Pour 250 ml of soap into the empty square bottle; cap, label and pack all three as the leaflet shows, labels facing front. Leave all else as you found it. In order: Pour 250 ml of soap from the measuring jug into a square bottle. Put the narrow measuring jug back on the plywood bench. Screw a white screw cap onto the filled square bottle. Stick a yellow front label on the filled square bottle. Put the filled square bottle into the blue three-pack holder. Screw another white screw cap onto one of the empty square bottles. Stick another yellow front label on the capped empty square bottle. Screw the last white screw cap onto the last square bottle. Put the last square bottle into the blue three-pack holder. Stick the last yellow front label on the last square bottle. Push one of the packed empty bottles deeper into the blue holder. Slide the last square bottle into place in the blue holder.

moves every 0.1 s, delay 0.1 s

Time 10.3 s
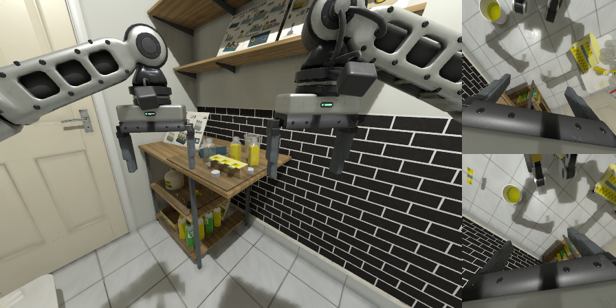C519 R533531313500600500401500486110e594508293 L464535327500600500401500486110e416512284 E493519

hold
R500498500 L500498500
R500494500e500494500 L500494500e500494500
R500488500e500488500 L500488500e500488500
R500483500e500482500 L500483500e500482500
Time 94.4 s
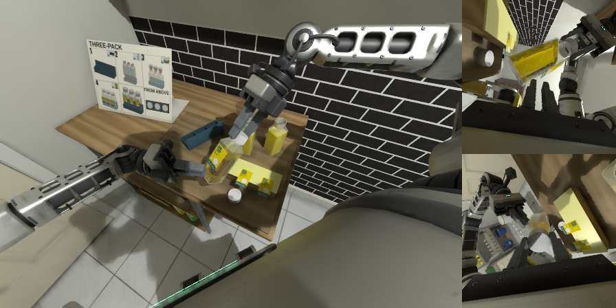C552 R505569318447576464559564549041e601522312 L484583302598497481497400498012e398565251 E476552

hold
L499497500501500500495
L498494500501500500488
L500492501
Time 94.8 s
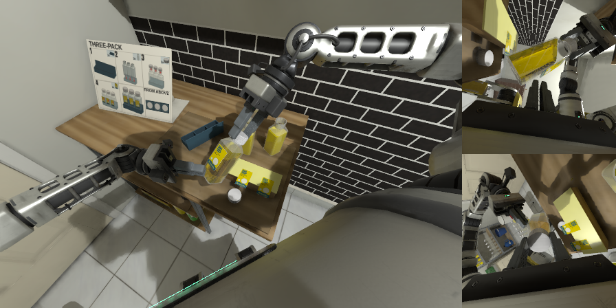C552 R505569318447576464559564549041e601522312 L484582302598498481497400497000e398564251 E476552

L504492502
L509492505
L511492507
L509496507
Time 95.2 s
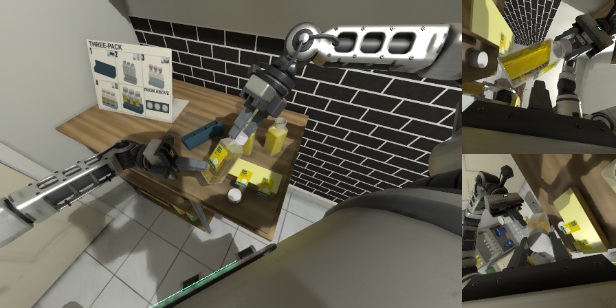C552 R505569318447576464559564549041e601522312 L487579304598498481497400497000e399563253 E476552

L506501504
L505504503
L505505503
hold
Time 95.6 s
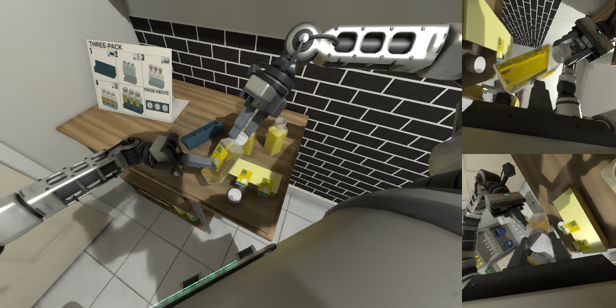C552 R505569318447577464559564549041e601522312 L489580306598497481497400497000e401564254 E476552

L502500501
L501491500
L501482500
L504486502
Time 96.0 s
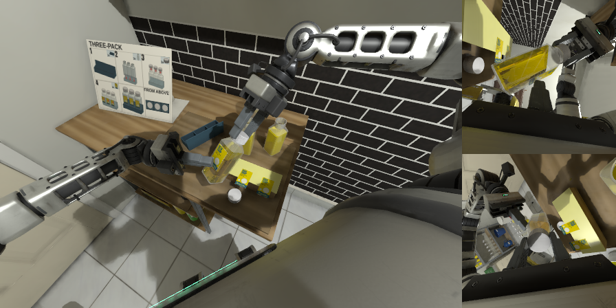C552 R505569318447576464559564549041e601522312 L490576306598498481497400497000e400563255 E476552

L506496504
L506502504
L505504503
hold
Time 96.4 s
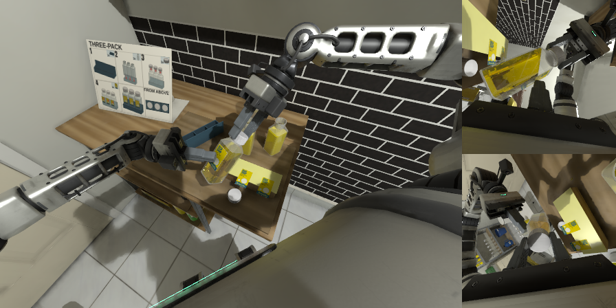C552 R505570318447577464560564549041e601522312 L492576307598497481497400497000e402563257 E476552

L502500501
L501491500
L502483501
L504486502
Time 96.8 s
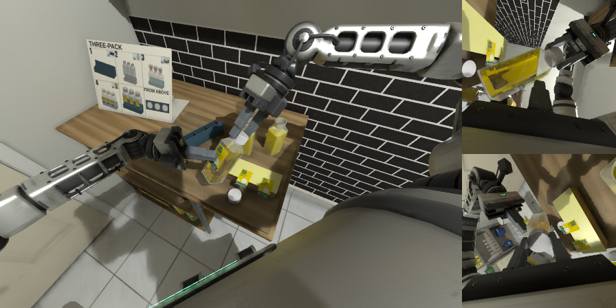C552 R505569318447576464559564549041e601522312 L492573308598498481497400497000e401562257 E476552

L506496504
L506502504
L504503503
L502503501
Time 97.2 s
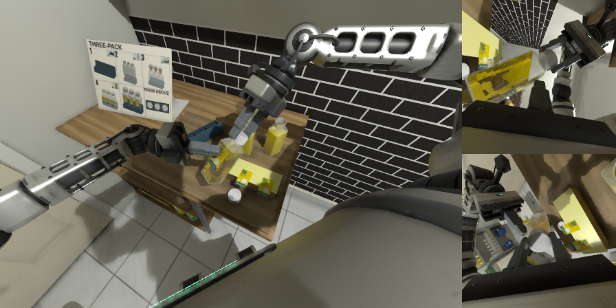C552 R505570318447577464559564549041e601522312 L494572309598497481497400497000e403561259 E476552

hold
hold
hold
L490500494
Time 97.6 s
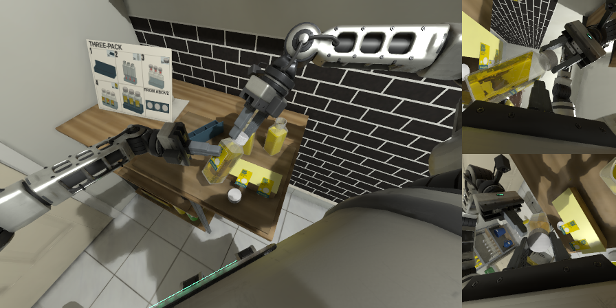C552 R505570318448577464560564549041e601522312 L494572309598497481497400497000e403562259 E476552

R498498503499502500500 L478499487501499500513
R492499521498514493500 L469502486511499499500e479497479
R485500540498526486500 L465506490523498498520e482500478
R481500553497534482500 L460510495535497497500e485504476
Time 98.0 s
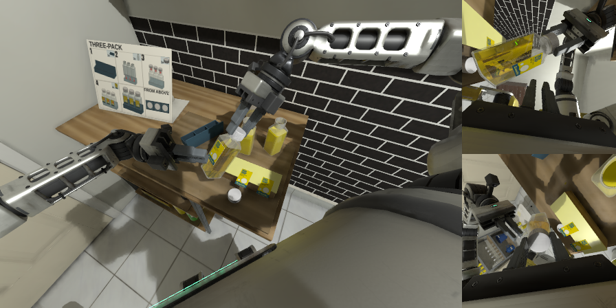C552 R501570326449582472574558535041e596519316 L483573304599499483496402481033e396561251 E476552

R480500556497538481500 L457513497542496496520e488507475
R480500557497539480500 L455515498544496495500e490508476
R481500557498539479500 L456515498545496495521
R482500557498539479500 L456514499545496496500
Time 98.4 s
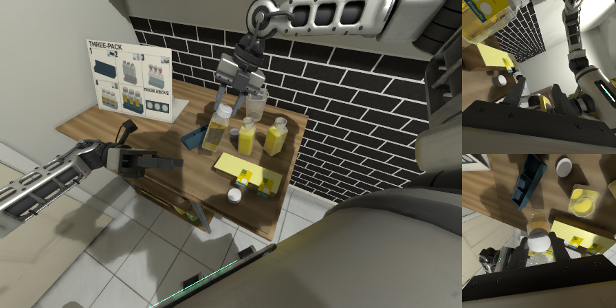C552 R493570350467594493594531484041e577510325 L464579303599502490494433426074e391564240 E476552

R482499555498538480500e431482513 L457513498544496496520
R485499547498533483500 L463511498538496496500
R488498539499528486500 L470510499531497497500
R491500533499524487500 L474508499528497498500
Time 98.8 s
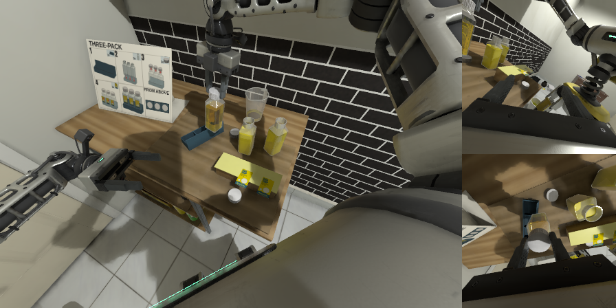C552 R487570368489599500582509444041e556506328 L450583303600501496497478403094e391567235 E476552

R493499522499516491500 L482505499519498498500
R496499509500507496500 L492503500508500499500
L500500500
hold
